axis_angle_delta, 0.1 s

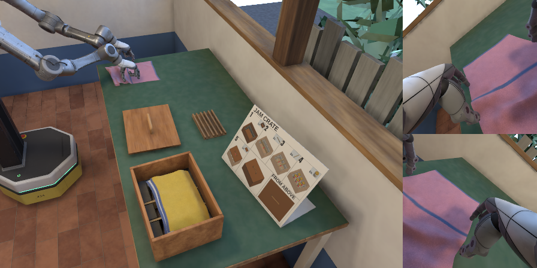R 740 -119 33, 1 0 -100, 100 0 1, 47, tips 12 8 134, 16 94 135, 7 47 80, -11 44 71. L 746 102 33, 1 0 -100, -100 0 -1, 47, tips 12 -8 134, 16 -94 135, 7 -47 80, -11 -44 71. Base. Camera 585 -1749 1046, 26 68 -68, 94 -34 2

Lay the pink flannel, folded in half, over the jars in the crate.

right position: 0.4 0.0 -0.7; rotation: -0.35 -0.93 0.00 0.9; gripper: 4.6; thumb: 0.0 0.1 0.0; index: -0.1 0.0 0.0; ring: 0.0 0.0 0.0
left position: 0.4 0.0 -0.7; rotation: -0.09 -0.99 0.12 0.4; gripper: 4.7; thumb: -0.1 0.0 0.0; index: 0.0 0.0 0.0; middle: 0.0 0.0 0.0; ring: 0.0 0.0 0.0
